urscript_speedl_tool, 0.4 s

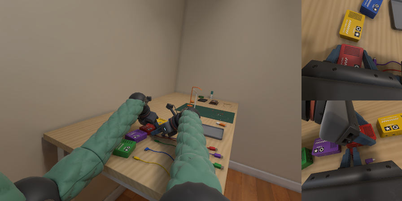R 49 339 743, -65 61 46, 58 0 81, 10. L 38 338 823, 39 75 53, 81 0 -59, 63. Camera 360, 2 23 97, 100 -9 0

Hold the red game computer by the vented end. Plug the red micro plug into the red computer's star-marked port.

speedl(in_tool([0.011, -0.002, 0.019, 0.00, 0.00, 0.00]), a=5) # right
rq_move(255) # right
speedl(in_tool([0.000, 0.000, 0.000, 0.00, 0.00, 0.00]), a=5) # left
rq_move(131) # left
